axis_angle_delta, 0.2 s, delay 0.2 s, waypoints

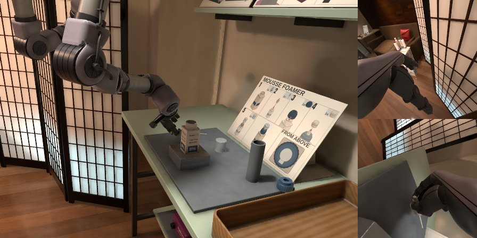R 327 -221 66, 49 -26 -83, 47 88 0, 6, tips 15 36 123, 21 57 125, 5 56 125, -12 41 58, -27 38 53. L 410 416 344, 34 7 -94, 21 -98 0, 96, tips 15 12 123, 26 -105 124, 5 -106 125, -16 -106 122, -40 -102 103. Base. Camera -509 -739 495, 80 48 -36, 53 -84 6

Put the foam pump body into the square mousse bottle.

right position: 0.3 -2.0 6.3; rotation: 0.49 0.87 0.02 15.3; gripper: 0.0; thumb: 0.1 1.7 -0.7; index: -0.1 -0.9 -0.3; middle: 0.0 -1.0 -0.5; ring: 0.0 0.1 -0.1; little: 0.0 0.1 -0.1
left position: 0.0 -0.1 0.0
base: 0.0 0.0 0.0
